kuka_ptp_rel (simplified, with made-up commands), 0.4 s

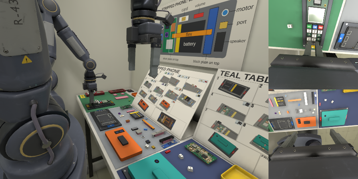R joints -20 1 7 100 -18 89 29, 339 -165 295, 0 0 -100, 0 -100 0, 110. L joints 0 8 -21 134 -29 35 3, 285 307 42, 0 0 -100, 0 -100 0, 12. Torso joints 459. Base. Camera 114 -512 348, 48 83 -28, 87 -50 3

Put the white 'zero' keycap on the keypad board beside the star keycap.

L: PTP_REL {A1 -0.09, A2 0.06, A3 0.07, A4 -0.06, A5 0.08, A6 0.14, A7 0.12}
L: GRIP(26.6)
